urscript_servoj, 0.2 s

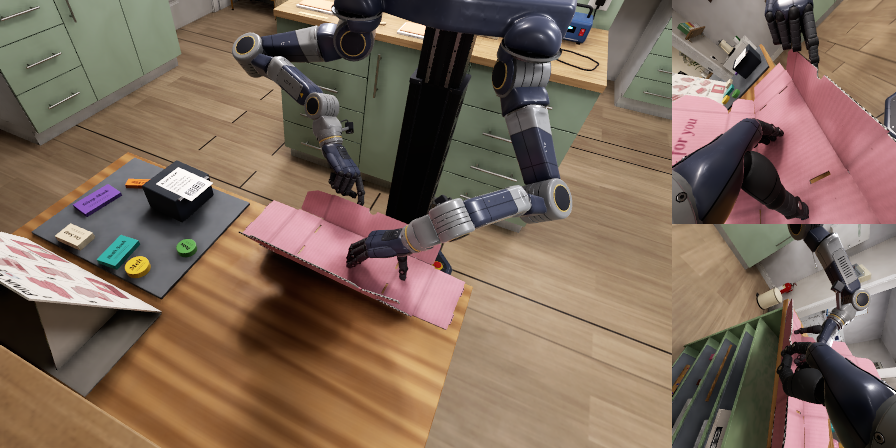R joints 72 71 -117 130 33 -36 -4, 381 -100 899, 49 -1 -87, 26 96 13, 0, tips 33 78 95, 31 107 122, 6 40 64, -10 38 59, -22 37 55. L joints 33 54 -65 78 78 -77 -58, 513 67 874, 9 -2 -100, -3 100 -2, 96, tips 15 13 122, 21 -106 124, 2 -108 125, -13 -107 122, -28 -103 103. Torso joints 565. Base. Camera 1065 196 1609, -62 -27 -73, -44 90 4
servoj([1.2518, 1.2383, -2.0345, 2.2709, 0.5757, -0.6296, -0.0640]) # right
rq_move(255) # right
set_thumb([0.033, 0.078, 0.095]) # right
set_index([0.031, 0.107, 0.122]) # right
set_middle([0.006, 0.040, 0.064]) # right
set_ring([-0.010, 0.038, 0.059]) # right
set_little([-0.022, 0.037, 0.055]) # right
servoj([0.5701, 0.9451, -1.1363, 1.3569, 1.3613, -1.3363, -1.0103]) # left
rq_move(0) # left
set_thumb([0.015, 0.013, 0.122]) # left
set_index([0.021, -0.106, 0.124]) # left
set_middle([0.002, -0.108, 0.125]) # left
set_ring([-0.013, -0.107, 0.122]) # left
set_little([-0.028, -0.103, 0.103]) # left
set_torso([0.565])
set_base([0.000, 0.000, 0.0000])

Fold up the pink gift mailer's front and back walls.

servoj([1.1242, 1.4368, -1.9439, 2.1520, 0.9271, -0.5095, -0.1020]) # right
set_thumb([0.033, 0.079, 0.095]) # right
set_index([0.027, 0.111, 0.121]) # right
set_middle([0.005, 0.040, 0.064]) # right
set_ring([-0.010, 0.037, 0.059]) # right
set_little([-0.021, 0.037, 0.055]) # right
servoj([0.5626, 0.9294, -1.1442, 1.3237, 1.3627, -1.3280, -1.0323]) # left
rq_move(18) # left
set_thumb([0.015, 0.007, 0.124]) # left
set_index([0.021, -0.105, 0.124]) # left
set_middle([0.003, -0.108, 0.126]) # left
set_ring([-0.013, -0.106, 0.121]) # left
set_little([-0.029, -0.104, 0.103]) # left
set_torso([0.564])
set_base([0.000, 0.000, 0.0001])
